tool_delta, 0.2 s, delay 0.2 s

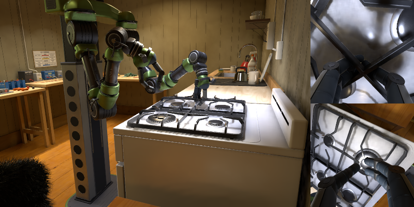R -5 132 884, 32 95 -3, -94 32 -14, 8, tips 0 -13 145, 12 12 146, -12 12 146. L 230 269 1162, -7 98 17, 34 18 -92, 0, tips 0 6 142, 12 -5 144, -12 -2 144. Base. Camera 1205, -1 22 97, 100 3 0

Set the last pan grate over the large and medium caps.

R499501499500500500501t500500500i500501501m500499500 L499500507500500500500t500503500i500498500m500497501
